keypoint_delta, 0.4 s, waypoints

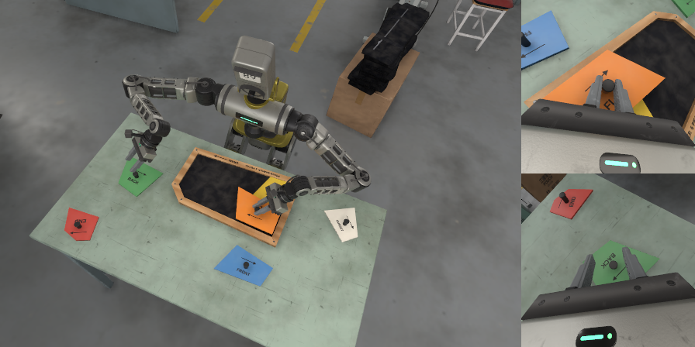R -433 1187 756, -62 72 -32, -46 0 89, 50. L 70 1226 590, -73 67 -16, -21 0 98, 21. Base. Camera 1293, 6 85 52, 100 -7 0

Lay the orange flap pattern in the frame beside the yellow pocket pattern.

R500500500500500500500500500 L496515504504499481496500521 B500500500
